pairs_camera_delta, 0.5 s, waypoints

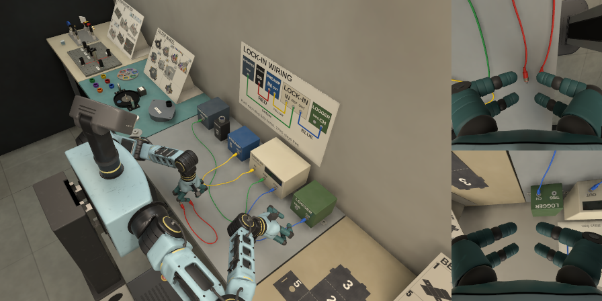R 206 257 1143, 72 11 69, -48 -63 61, 24, tips 19 -20 109, 19 20 109, -19 19 109, -19 -20 109. L -144 195 1369, 0 70 71, -87 35 -34, 24, tips 19 20 109, 19 -20 109, -19 -20 109, -19 20 109. Base. Camera 1194, 0 -70 -72

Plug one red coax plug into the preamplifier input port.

R: position x=+0 y=+0 z=+0 grip=+1 thumb thumb_x=+0 thumb_y=+0 thumb_z=+0 index index_x=+0 index_y=+0 index_z=+0 middle middle_x=+0 middle_y=+1 middle_z=+0 ring ring_x=+0 ring_y=+0 ring_z=+0 | L: position x=+1 y=+57 z=+65 rotation rx=+0.0 ry=+0.0 rz=+0.0 thumb thumb_x=+0 thumb_y=+0 thumb_z=+0 index index_x=+0 index_y=-1 index_z=+0 middle middle_x=+0 middle_y=+0 middle_z=+0 ring ring_x=+0 ring_y=+0 ring_z=+0 | base forward=+0 left=+0 turn_left=+0.0
